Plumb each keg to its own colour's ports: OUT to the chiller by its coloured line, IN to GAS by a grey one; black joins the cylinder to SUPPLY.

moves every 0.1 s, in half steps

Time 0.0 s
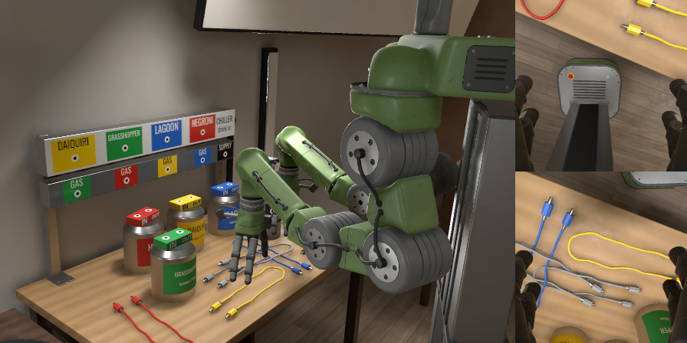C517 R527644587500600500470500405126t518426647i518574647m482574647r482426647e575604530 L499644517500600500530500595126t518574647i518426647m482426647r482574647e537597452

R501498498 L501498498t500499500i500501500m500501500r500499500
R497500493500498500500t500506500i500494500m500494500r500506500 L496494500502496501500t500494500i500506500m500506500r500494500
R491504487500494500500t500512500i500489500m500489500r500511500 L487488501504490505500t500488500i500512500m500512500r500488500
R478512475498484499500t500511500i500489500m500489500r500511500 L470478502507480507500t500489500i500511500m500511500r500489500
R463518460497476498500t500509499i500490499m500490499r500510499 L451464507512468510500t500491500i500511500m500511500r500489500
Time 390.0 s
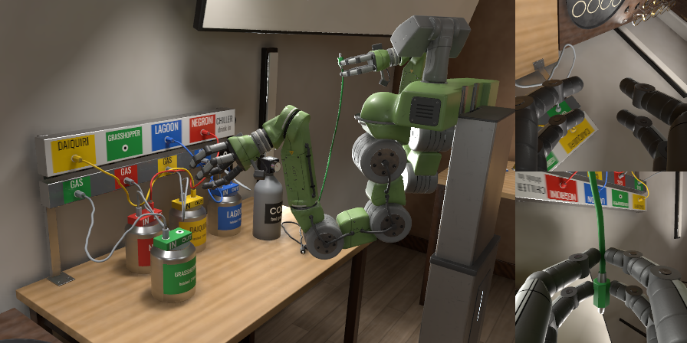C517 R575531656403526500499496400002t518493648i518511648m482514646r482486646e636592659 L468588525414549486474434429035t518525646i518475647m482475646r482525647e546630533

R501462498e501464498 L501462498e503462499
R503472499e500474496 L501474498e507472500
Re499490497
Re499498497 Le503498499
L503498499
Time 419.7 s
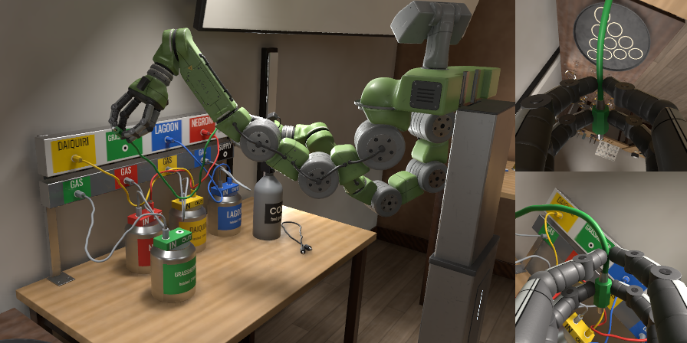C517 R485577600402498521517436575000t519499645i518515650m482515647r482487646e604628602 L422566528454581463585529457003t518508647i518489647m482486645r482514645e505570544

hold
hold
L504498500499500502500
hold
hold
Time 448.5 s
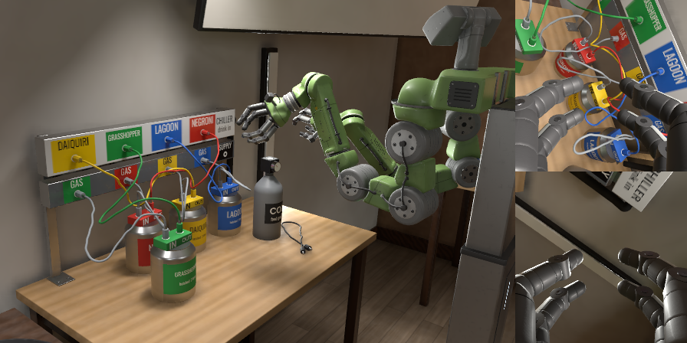C517 R546588681445521581440422480033t518475647i518525647m482525646r482475647e638626627 L495579610418557509467441574034t518525647i518475647m482475647r482525647e577607575

R502532482508480450500
R501534479508476446500
R500536477509472444500
R502536475511470445500
R504534474511468448500
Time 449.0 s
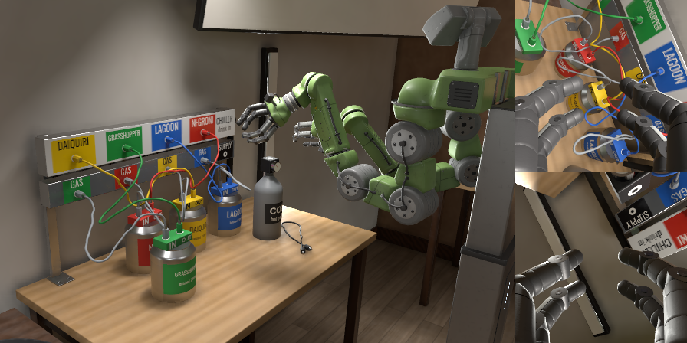C517 R546598675442542570419461456033t518475647i518525647m482525646r482475647e639623627 L494579610418557509467441574034t518525647i518475647m482475647r482525647e577607575

R504532474513466449500
R502532475515464450500
R502534475514462452500
R503536476514460452500
R503536476513460454500
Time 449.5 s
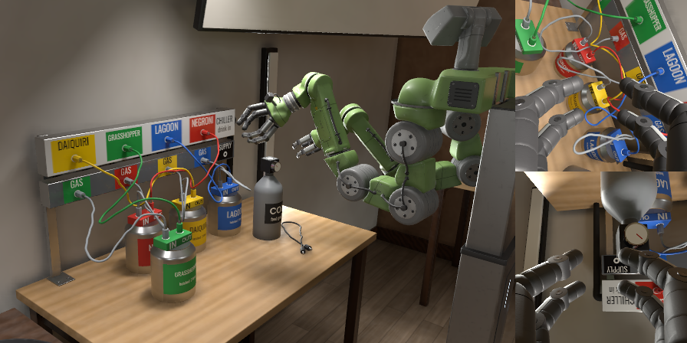C517 R546607668443558558429501430033t518475647i518525647m482525646r482475647e640621628 L495579610418557509467441574034t518525647i518475647m482475647r482525647e577607575

R503538476513458456500
R503540476513456456500
R504544479513456456500
R503544481512456458500
R501548479511454460500
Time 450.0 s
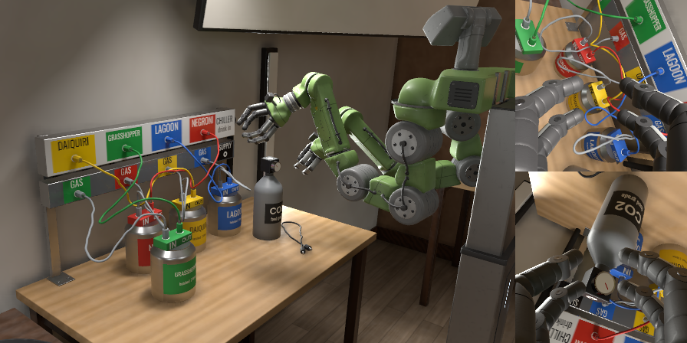C517 R546619662450574545469533411033t518475647i518525647m482525646r482475647e640619628 L495579610418557509467441574034t518525647i518475647m482475647r482525647e577607575

R501550479509452459500
R502552482508452460500
R500554481507450462500
R500556481506450464500
R500558481503450464500
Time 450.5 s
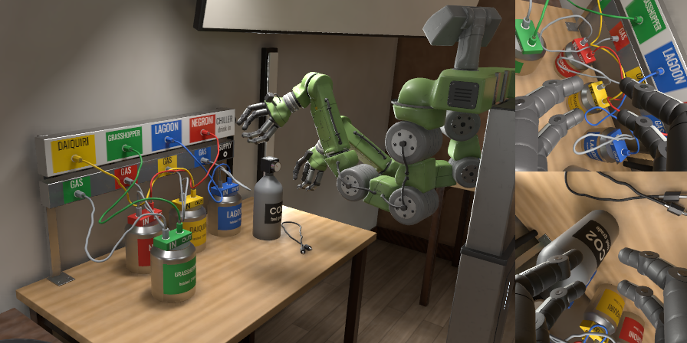C517 R546636656464588529530541414033t518475647i518525647m482525646r482475647e636618629 L495579610418557509467441574034t518525647i518475647m482475647r482525647e577607575

R500560481501448465500
R500560481500446467500
R503562481497446467500
R504562482496446469500
R504562482493446470500
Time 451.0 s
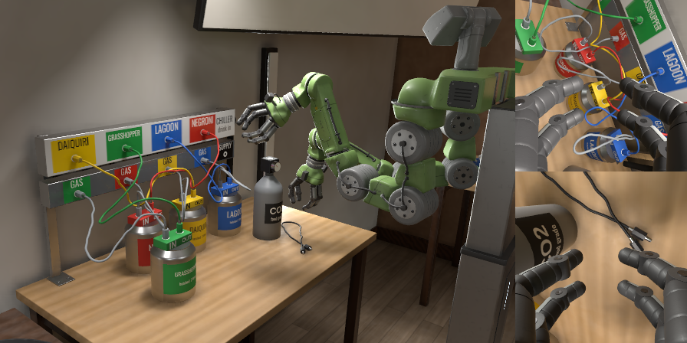C517 R547653651482597514578523441033t518475647i518525647m482525646r482475647e631618631 L494579610418557509467441574034t518525647i518475647m482475647r482525647e577607575

R507562481491446473500
R509562482487444475500
R511564483486446477500
R509570486491462485500
R507574493494478491500
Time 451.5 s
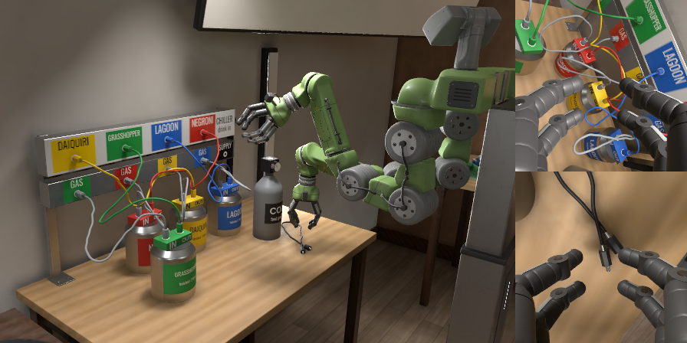C517 R549669647499600501597501478033t518475647i518525647m482525646r482475647e625620633 L494579610418557509467441574034t518525647i518475647m482475647r482525647e577607575

R505560496497490498500
R503536499
R503518499
hold
hold
hold
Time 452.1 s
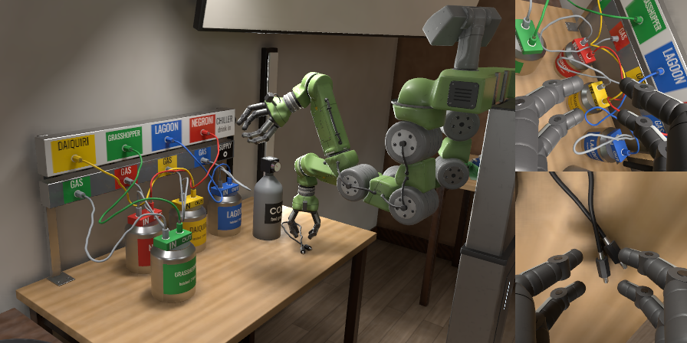C517 R549679646500600499598500482033t518475647i518525647m482525646r482475647e625624633 L495579610418557509467441574034t518525647i518475647m482475647r482525647e577607575

hold
hold
L504498500
L503498502
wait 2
R502498501
R502500497500498500500t500503500i500497500m500498500r500503500
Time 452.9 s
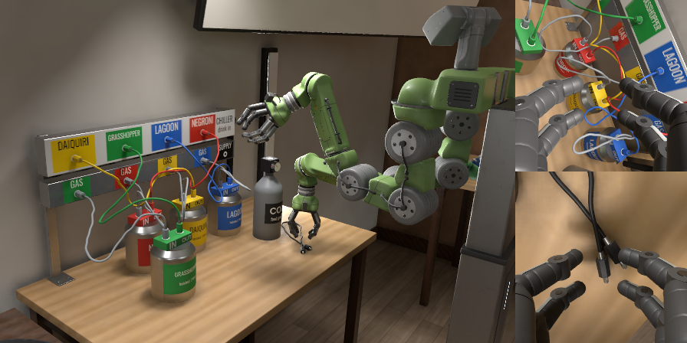C517 R549679646500600499598500482033t518475647i518525647m482525646r482475647e625624633 L494579611418557509467441574034t518525647i518475647m482475647r482525647e577607575

R500506477500492500500t500505500i500495500m500495500r500505500
R499512457500486500500
R498518454500484500500t500503499i500496499m500497499r500504499
R498520458500486500500t500507498i500490497m500491497r500510497
R499524471500490500500t500501500i500499500m500499500r500501500
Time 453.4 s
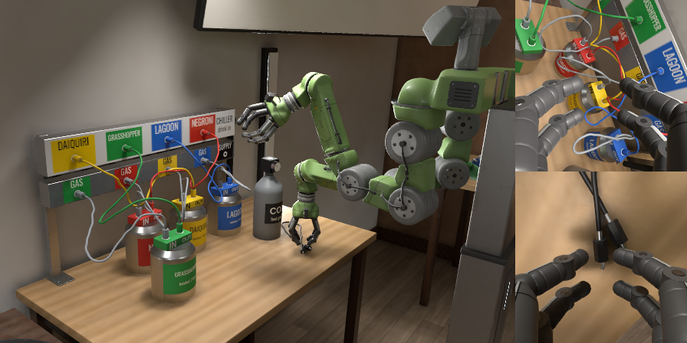C517 R548683637500600499600500493019t518482646i518517646m482518645r482483646e625626630 L495579610418557509467441574034t518525647i518475647m482475647r482525647e577607575

R500526481500494500500t500498501i500502501r500498501
R501532491
R501534498
R503528499
R503520499
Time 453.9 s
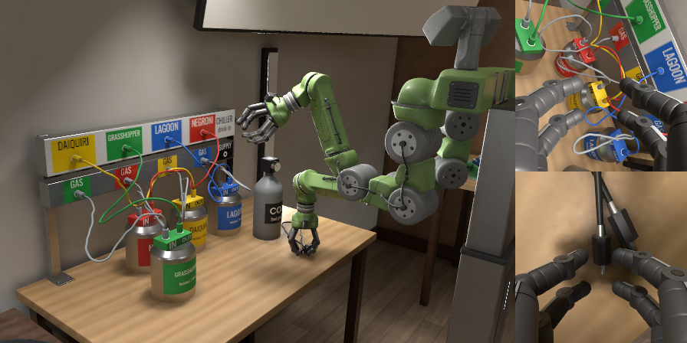C517 R548690635501600499600499495022t518480647i518519647m482519646r482481647e625629629 L494579610418557509467441574034t518525647i518475647m482475647r482525647e577607575

R503510499
hold
hold
Rt500503500i500498500m500498500r500503500
Rt500505500i500495500m500496500r500505500
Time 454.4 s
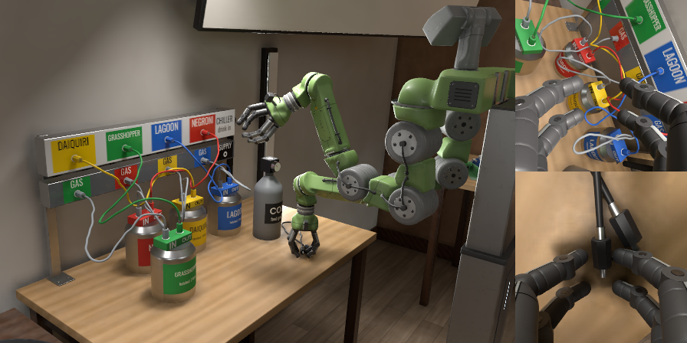C517 R548692635500600499600500495022t518481647i518519646m482519646r482481647e625629629 L495579610418557509467441574034t518525647i518475647m482475647r482525647e577607575

Rt500505500r500505500
Rt500505500i500495500m500496500r500505500
Rt500501500i500499500m500496501r500505500
Rm500496501r500505500
Ri500500499m500495500r500505500
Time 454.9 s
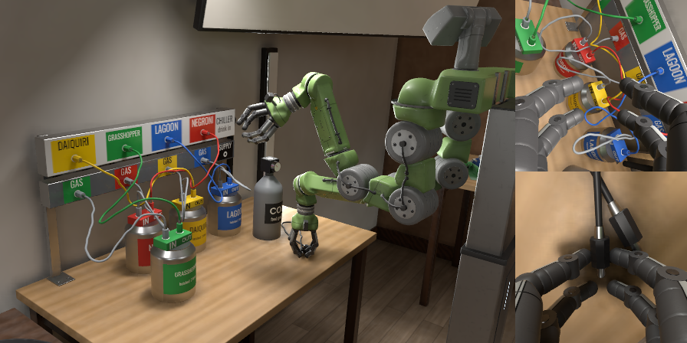C517 R548692635500600499600500495015t518484647i518515647m482513647r482489647e625629629 L495579610418557509467441574034t518525647i518475647m482475647r482525647e577607575

Rm500494500r500505500
Rm500494500r500505500
Rm500494500r500504500
Rt500505498i500494498m500495497r500505497
Rt500510496i500488496m500490494r500511494
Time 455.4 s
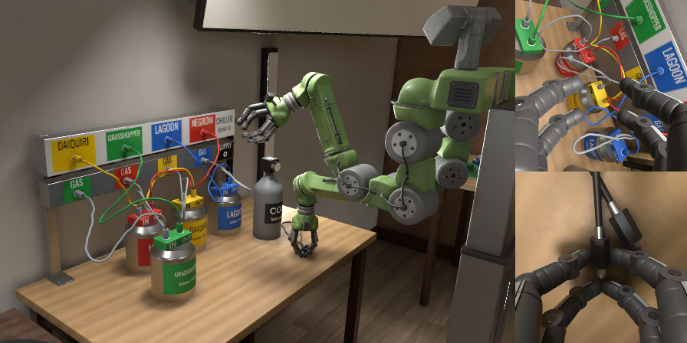C517 R548692635500600499600500495015t518485647i518516646m482507647r482494647e625629629 L495579610418557509467441574034t518525647i518475647m482475647r482525647e577607575

Rt500512495i500483493m500485491r500516491
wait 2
Rm500486493
Ri500485494
hold
R501500498
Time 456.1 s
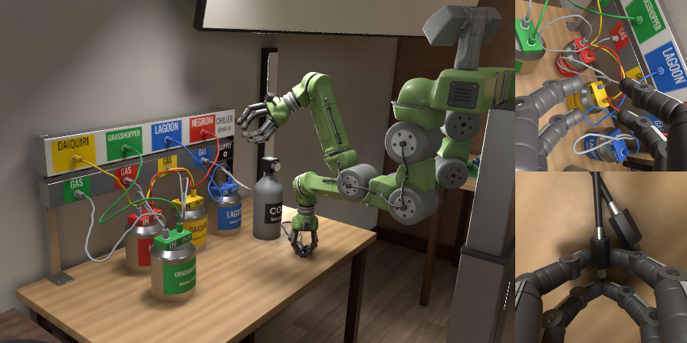C517 R548692635500600499600500495012t518486646i518514646m482506645r482495646e625629629 L495579610418557509467441574034t518525647i518475647m482475647r482525647e577607575

R497500489500504500500
R494500480500508500500
R487498468500514500500
R484496462500518500500
R485496464500516500500
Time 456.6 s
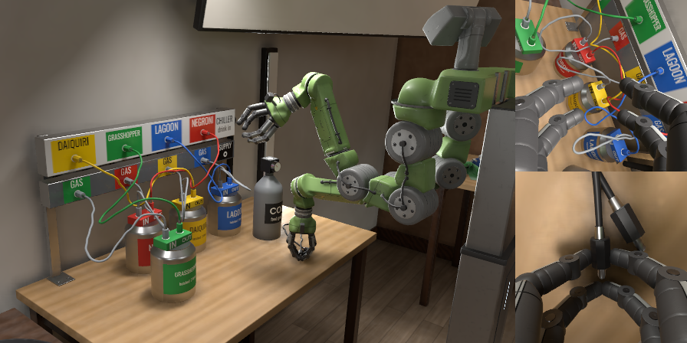C517 R545692628501600500599499484012t518486646i518514646m482506645r482495646e623628627 L494579610418557509467441574034t518525647i518475647m482475647r482525647e577607575

R491496473499512502500t500508497i500488496m500489495r500511495
R495496485t500503499i500496499m500496499r500504499
Rt500499500i500501500m500501500r500499500
Rt500499500m500501500r500499500
Rt500498499i500501499m500502499r500498499
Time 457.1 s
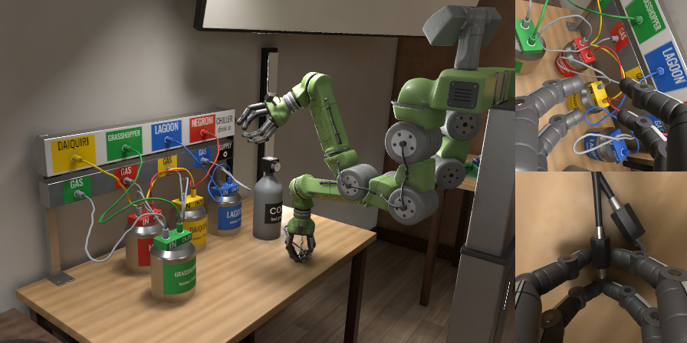C517 R544692625500600499598500481016t518484646i518516646m482508646r482493646e621627626 L495579610418557509467441574034t518525647i518475647m482475647r482525647e577607575

Rt500498500i500502500r500498500
Rt500495500i500506500m500507500r500493500
Rm500510501r500489501
Rt500498500i500503500m500509501r500490500
Ri500499500r500493500
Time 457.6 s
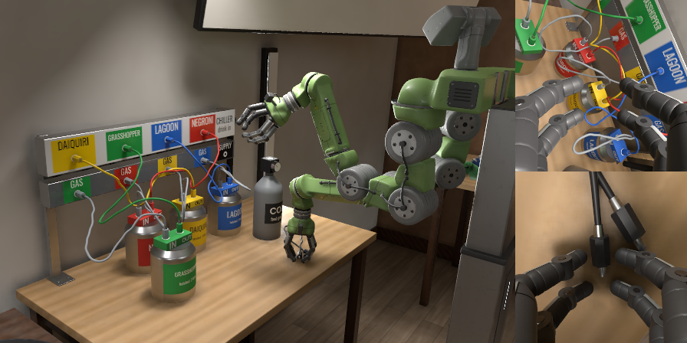C517 R544692625500600499598500481026t518479646i518522646m482518646r482483646e621627626 L494579610418557509467441574034t518525647i518475647m482475647r482525647e577607575

R503496499t500498500i500501500m500506500r500494500
R503480499t500495500i500504500m500507500r500493500
R502462504
R507456523
R510458544
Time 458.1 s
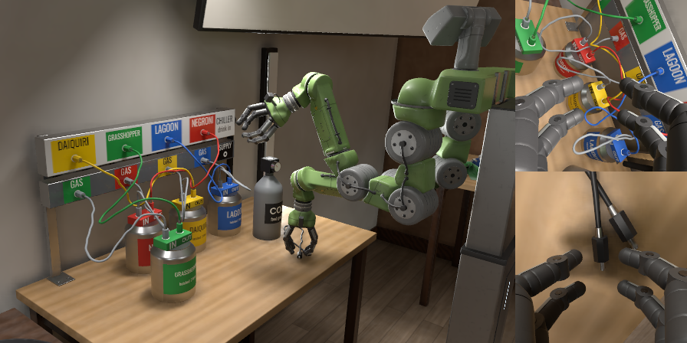C517 R544686627500600499598500481034t518475646i518525646m482525646r482475646e622625626 L494579610418557509467441574034t518525647i518475647m482475647r482525647e577607575

R511468547 L504498500
R510480537
R506490520
hold
R503498499
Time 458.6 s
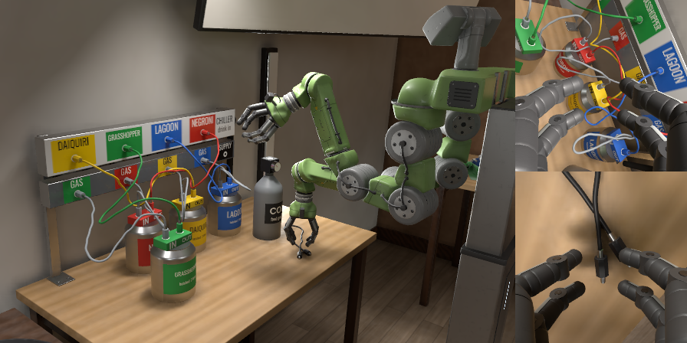C517 R546681635500600499598500481034t518475646i518525646m482525646r482475646e623624629 L495579611418557509467441574034t518525647i518475647m482475647r482525647e577607575

hold
R501500494t500502500i500498500m500498500r500502500
R498508473500496500500t500504500i500496500m500495500r500504500
R494516454500492500500
R494522454501492498500t500500501i500499500m500499500r500501500
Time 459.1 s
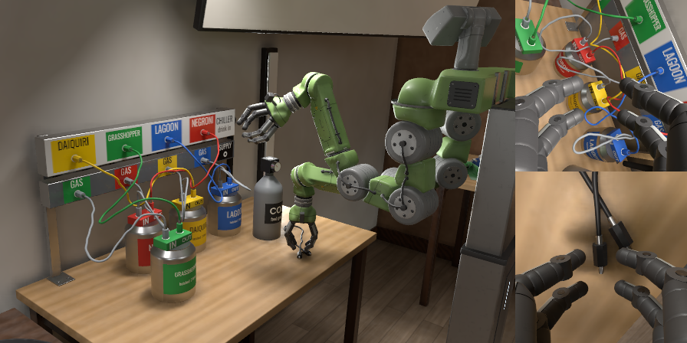C517 R545683628500600499599500484028t518478646i518522646m482521646r482478646e622624627 L495579611418557509467441574034t518525647i518475647m482475647r482525647e577607575

R495526466t500504499i500494498m500494498r500506498
R499532483t500502500i500499500m500499500r500501500
R502536497499500502500t500503499i500497499m500496499r500503499
R504530500t500506498i500492498m500491497r500508498
R503520502t500501500i500500501m500499500r500500501
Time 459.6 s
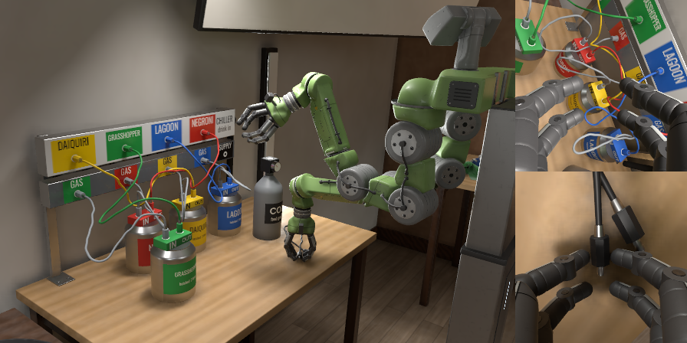C517 R544692625501600499599499485016t518483645i518516644m482514644r482485644e621627626 L495579610418557509467441574034t518525647i518475647m482475647r482525647e577607575

R502510501t500503499i500495499m500495499r500504499
Rt500496502i500505502m500506502r500495502
hold
Rt500499502i500501502m500501502r500499502
Rt500503501i500497501m500497501r500503501
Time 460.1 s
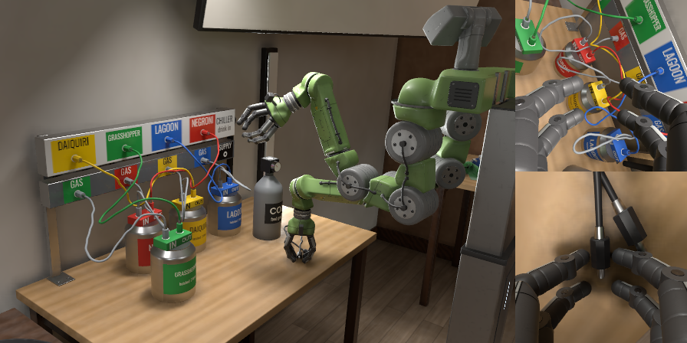C517 R544692625500600499599500485020t518482646i518518646m482518646r482482646e621627626 L495579610418557509467441574034t518525647i518475647m482475647r482525647e577607575

Rt500504500i500496500r500504500
Rt500506500i500494500m500495500r500506500
Rt500505500i500495500m500495500r500506500
Rt500500499i500499500m500495500r500505500
Rt500499499m500495500r500506500
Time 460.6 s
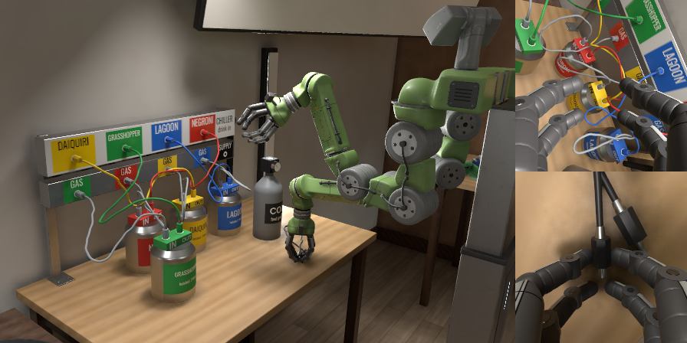C517 R544692625500600500599500485015t518485647i518516647m482510647r482489647e621627626 L495579610418557509467441574034t518525647i518475647m482475647r482525647e577607575

Rm500495500r500506500
Rm500494500r500506500
Rt500505499i500493498m500495498r500504498
Rt500509497i500486495m500490494r500509495
Rt500512495i500482492m500485491r500515491
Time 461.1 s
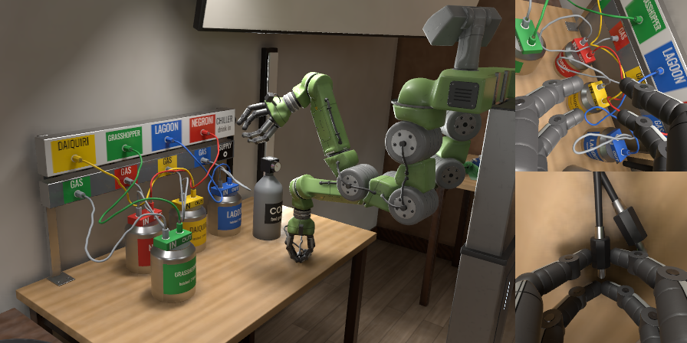C517 R544692625500600499599500485013t518486646i518515646m482506646r482494646e621627626 L495579610418557509467441574034t518525647i518475647m482475647r482525647e577607575

Ri500483493
Rt500512495i500483493m500486493
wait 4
R503502499
R492502502498504499500
R478500505498512499500
R463500510500520500500
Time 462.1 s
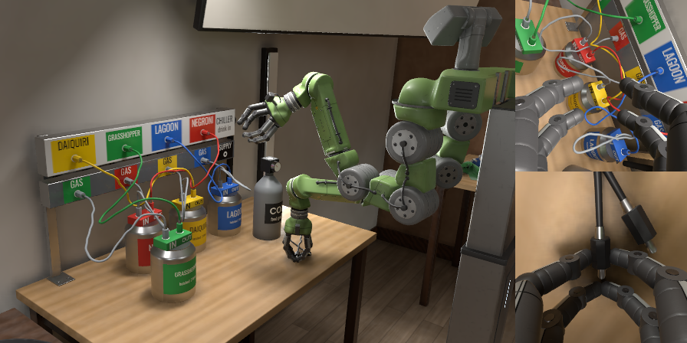C517 R541692626501600499598499480012t518486646i518514646m482505645r482494645e618626626 L495579610418557509467441574034t518525647i518475647m482475647r482525647e577607575

R452498512500522500500
R458498511500520500500
R469498509499516502500t500508497i500487495m500489495r500511495
R485498505501508503500t500503499i500495498m500496498r500504498
R497498501t500499500i500501500m500501500r500499500
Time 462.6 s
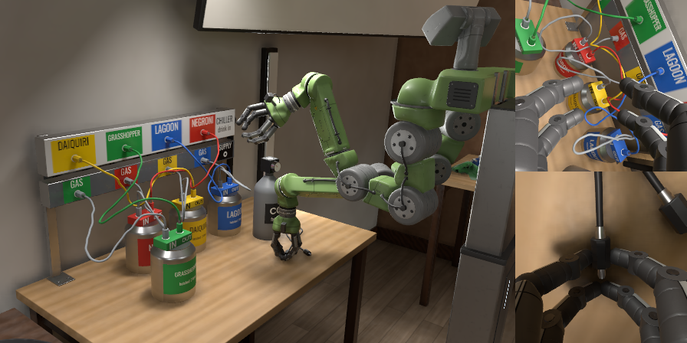C517 R532692628501600499594499467014t518486646i518515646m482506646r482494646e609621627 L494579610418557509467441574034t518525647i518475647m482475647r482525647e577607575

Rt500499500i500501500m500501500r500499500
Rt500498500i500501500m500502500r500499500
Rt500498500i500502500m500502500r500498500
Rt500494500i500506500m500507500r500493500
Ri500507500m500511500r500489500
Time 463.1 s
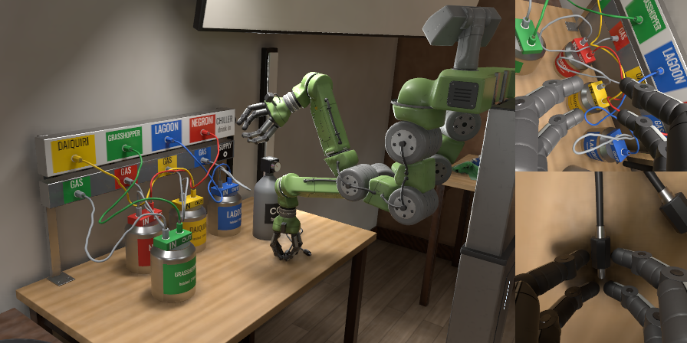C517 R532692628500600499594499467020t518482646i518518646m482510646r482490646e609621627 L494579610418557509467441574034t518525647i518475647m482475647r482525647e577607575

Ri500507500m500510501
Ri500502500r500494501
R503494499t500496500i500503500m500506501r500494501
R502478501t500494500i500504500m500506500r500493500
R502462504t500496500i500503500m500505500
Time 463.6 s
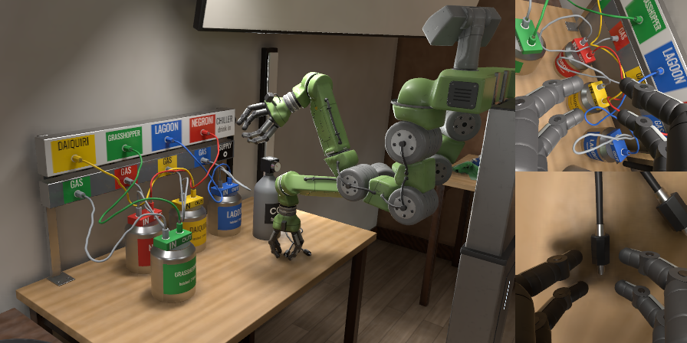C517 R532690628500600499594500467034t518475646i518525646m482522647r482478647e609620627 L494579610418557509467441574034t518525647i518475647m482475647r482525647e577607575

R511456524t500500501i500500501r500497500
R518460542t500502500i500499500e513500517
R519468545e512504519
R515478536
R509488520
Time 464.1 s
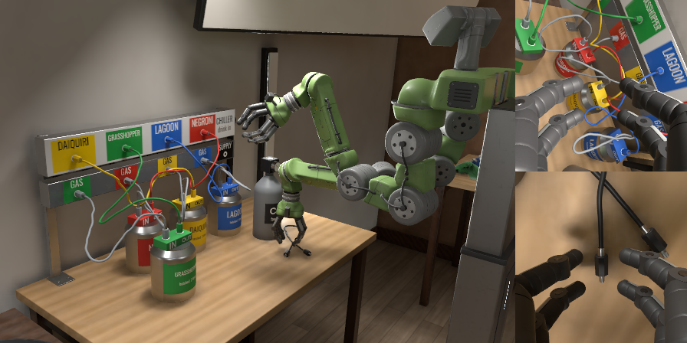C517 R535681637500600499594500467034t518475647i518525647m482525647r482475647e612620631 L495579611418557509467441574034t518525647i518475647m482475647r482525647e577607575

hold
R502498501
hold
R503502502t500503500i500497500m500497500r500503500
R506520506i500496499m500496499r500504499
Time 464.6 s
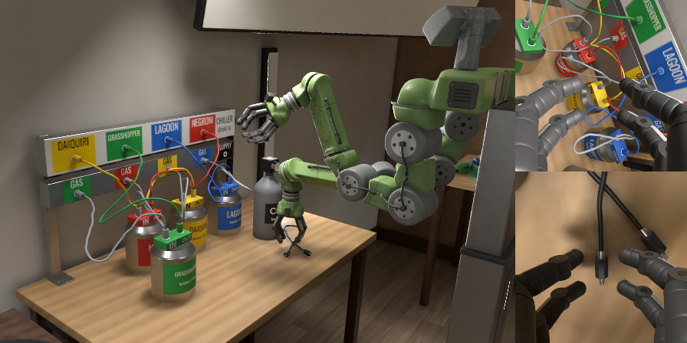C517 R535682638500600499594500467031t518477647i518524646m482523647r482477646e612620631 L495579610418557509467441574034t518525647i518475647m482475647r482525647e577607575

R506536509t500508498i500489497m500488497r500511497
R506542506t500501500i500498500m500498500r500502500
R503538502i500501501m500502501r500498501
R503530499
R503522499
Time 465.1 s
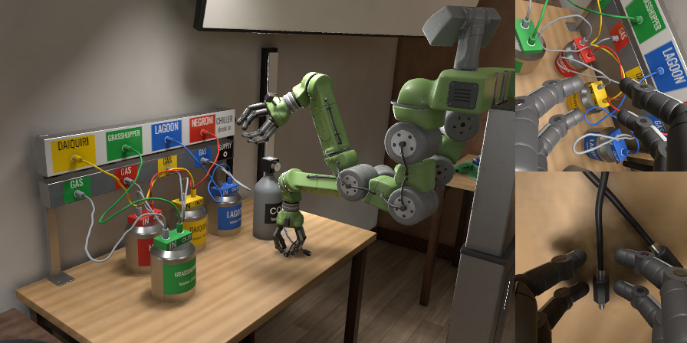C517 R536692639501600499594499467026t518479646i518521646m482521646r482479646e613623631 L495579610418557509467441574034t518525647i518475647m482475647r482525647e577607575

hold
R501502498
Rt500502500i500498500m500498500r500502500
R503502499t500504500i500496500m500495500r500504500
Rt500504500
Rt500504500i500496500m500495500r500504500
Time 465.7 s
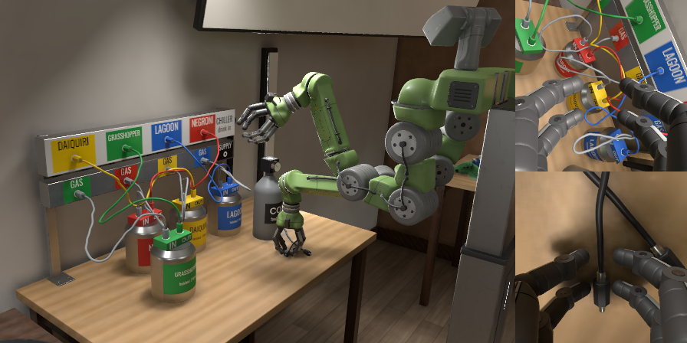C517 R536692639500600499594500467020t518482646i518519646m482518646r482482646e613624631 L495579610418557509467441574034t518525647i518475647m482475647r482525647e577607575

Rt500504500i500496500m500495500r500504500
Rt500504500i500496500m500495500r500504500
Rt500504500i500496500m500498500r500504500
Rt500504500i500496500m500500499r500499500
R503502499500502500500t500504500i500496500m500500499r500499500
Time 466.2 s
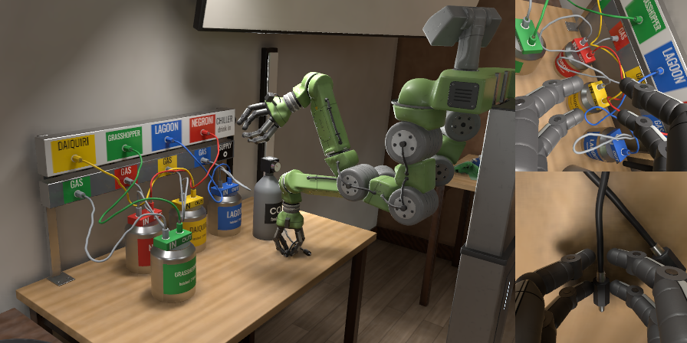C517 R536692639500600499594500467009t518488646i518513646m482516647r482484647e613624631 L495579610418557509467441574034t518525647i518475647m482475647r482525647e577607575

Rt500504500i500496500r500499500
Rt500504500i500496500m500501500
Rt500505500i500495500
Rt500505500
Rt500506499i500494499
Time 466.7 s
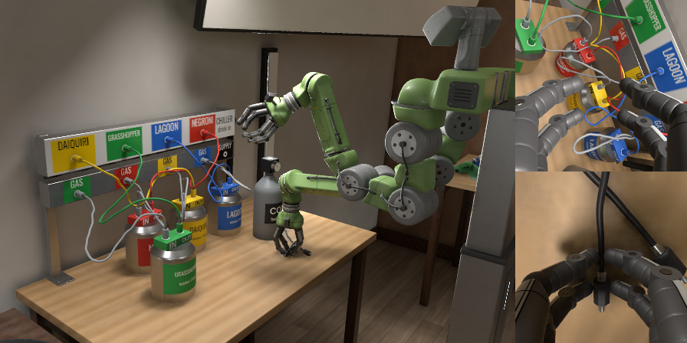C517 R536692639500600500594500466003t518491648i518511648m482517646r482483647e613624631 L495579610418557509467441574034t518525647i518475647m482475647r482525647e577607575

Rt500503499i500496499m500499500r500502500
Rt500509495i500487494m500490496r500511496
Rt500515492i500479489m500481492r500519492
Rt500519490i500474486m500477490r500523489
R503504499
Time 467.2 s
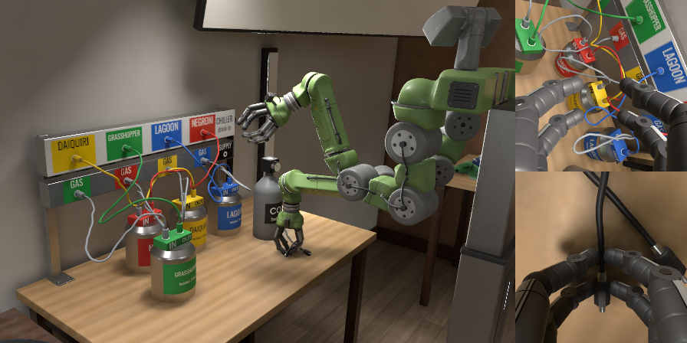C517 R536692639500600500594500466003t518492647i518510647m482515645r482486646e613624631 L495579610418557509467441574034t518525647i518475647m482475647r482525647e577607575

Rr500521490
hold
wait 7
R504484500491498504500
R508464503482498505500
R508446503479498508500
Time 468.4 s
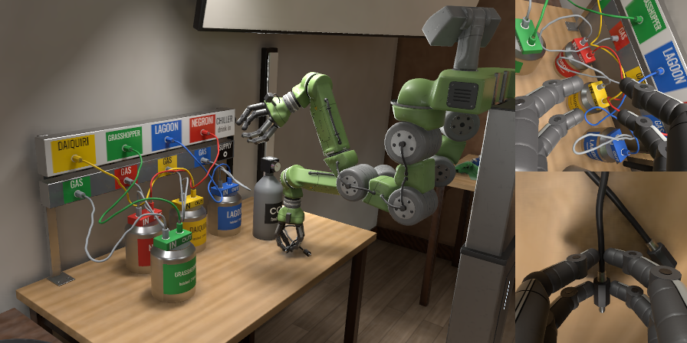C517 R536687639497600492594500467002t518492647i518510647m482514645r482486646e614623633 L494579610418557509467441574034t518525647i518475647m482475647r482525647e577607575

R512444503478500509500
R515444507475502510500
R515444514472504511500 L506500499
R516446520469506511500 L507508504497504498500
R519448526468508510500 L512520510493510496500
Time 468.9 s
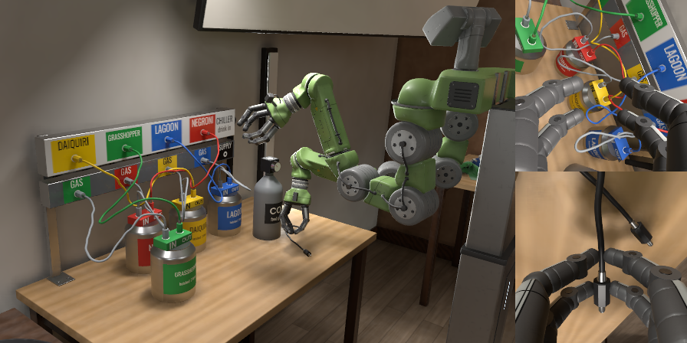C517 R539673642487594468593501464002t518492647i518510647m482514645r482486646e621622639 L495580611419558510468442575034t518525647i518475647m482475647r482525647e577607575

R523448531468508510500 L526538519486520491500e504522500
R525446532466508512500 L538558526479528489500
R526446533465510514500 L548574533474536486500
R530446535466510516500 L556582535471542482500
R532448539466512516500 L561586534470546481500
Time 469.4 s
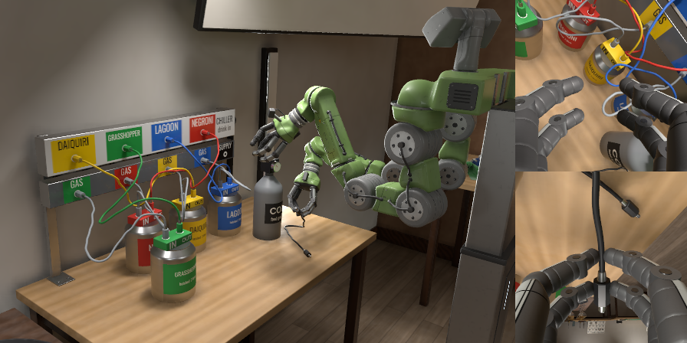C517 R546658650471577443589500455002t518492647i518510647m482514645r482486646e629620646 L507599620432571519488464593034t518525647i518475647m482475647r482525647e582613572

R533450542466512516500 L562586532470548481500
R533452545468514518500 L561586531471548479500
R535454546469514519500 L560588528471548479500
R537460547470514517500 L560588526471548479500
R537464549473516516500 L558588527472548477500
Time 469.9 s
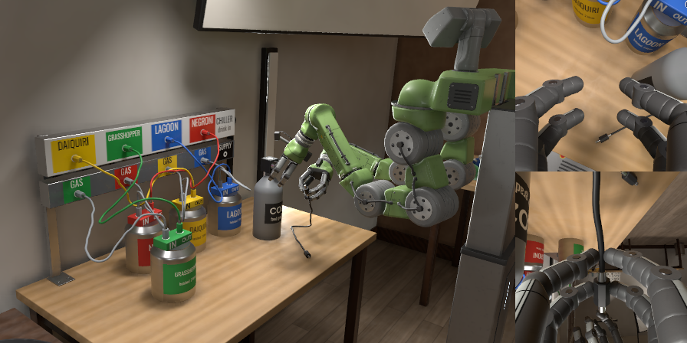C517 R554645663452552430582500443002t518492647i518510647m482514645r482486646e638619652 L524623628456587522527490596034t518525647i518475647m482475647r482525647e589616567

R536466551478516517500 L555586530473548479500
R537470549479516515500 L552584530473548479500
R535474550482516514500 L550580534473550479500
R535476550484518514500 L546576536475552480500
R535480550486518515500 L545572538477552481500
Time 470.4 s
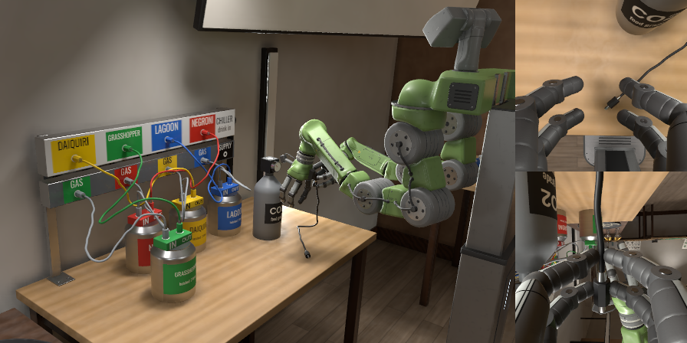C517 R562638675436534431573500432002t518492647i518510647m482514645r482486646e646620655 L536644636480597514563502577034t518525647i518475647m482475647r482525647e589616570

R534480547487516513500 L545570538478552482500
R530484542489516510500 L546572536478552482500
R526488538492514509500 L544576532481548481500
R517492522494508506500 L530578519488534485500
L516576508495518492500
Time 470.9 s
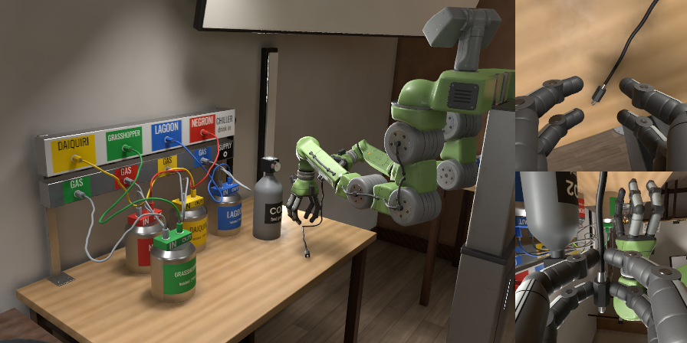C517 R569634687425521437564499423002t518492647i518510647m482514645r482486646e650621657 L548666645500600499591500542034t518525647i518475647m482475647r482525647e586616579

L507558500
L502534497
L500514496502500501500
hold
hold
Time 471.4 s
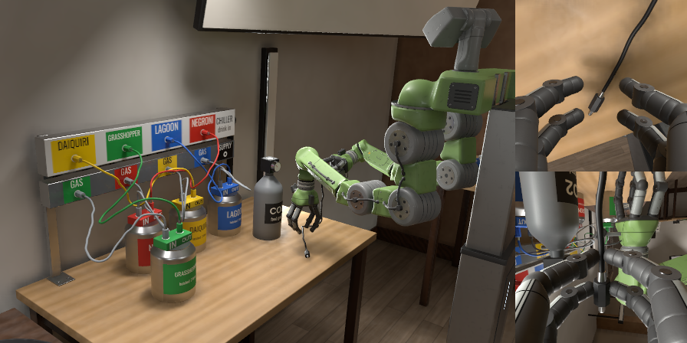C517 R569634687425521437564499423002t518492647i518510647m482514645r482486646e650621657 L549673645500600499592500540034t518525647i518475647m482475647r482525647e586620579

hold
hold
L498500496
R499500494
hold
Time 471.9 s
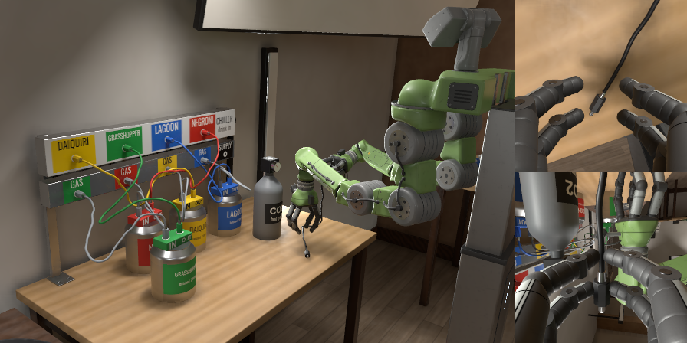C517 R569634687425521437564499423002t518492647i518510647m482514645r482486646e650621657 L548673645500600499591500540034t518525647i518475647m482475647r482525647e586620579

R499498497 L499498497
hold
hold
L501498498
hold
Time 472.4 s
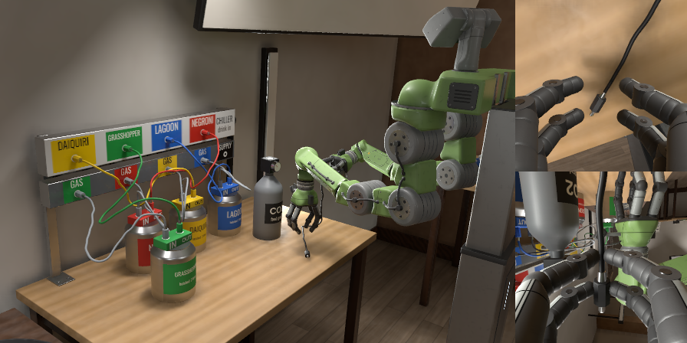C517 R569634687425521437564499423002t518492647i518510647m482514645r482486646e650621657 L548673645500600499591500540034t518525647i518475647m482475647r482525647e586620579

L504502493500508500500t500499500i500501500m500501500r500499500
L512514481500528500500t500495499i500507498m500507498r500493498
L517526473500542500500t500499500i500502500m500502500r500499500
L517536473500544500500t500497499i500504499m500504499r500496499
L514540478500536500500t500492498i500511497m500511497r500489497
